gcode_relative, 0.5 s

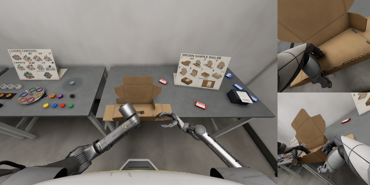R 425 -164 55, -2 95 -31, 100 2 0, 53, tips 13 16 134, 25 85 135, 7 84 135, -11 86 131. L 475 59 27, -16 -2 -99, -97 -16 16, 94, tips 10 4 134, 25 -106 135, 6 -106 135, -11 -107 132. Base. Head 0 50. Camera 124 -2 723, 64 0 -76, 0 -100 0

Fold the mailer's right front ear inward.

T1 G91 G1 X23.8 Y65.4 Z-0.1 A0.2 B-0.1 C0.0 S53.3
T1 M100 (index) 0.8 1.1 -0.2
T1 M100 (middle) -1.0 0.4 0.0
T2 G91 G1 X0.6 Y0.1 Z-0.3 A0.0 B0.0 C0.0 S99.4
T2 M100 (thumb) 0.1 1.2 0.0
T2 M100 (middle) 0.6 1.0 0.0
